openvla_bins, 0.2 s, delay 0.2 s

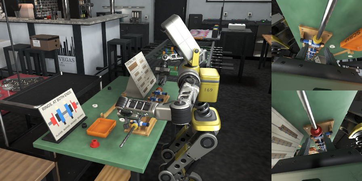R 193 -60 1848, -21 94 -27, 94 12 -31, 45. L -16 164 1303, 22 47 85, -95 -11 30, 54. Base. Camera 740, 0 -93 -38

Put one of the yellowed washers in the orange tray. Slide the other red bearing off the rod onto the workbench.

127 145 133 128 128 128 104 129 143 136 128 128 128 125 128 128 128
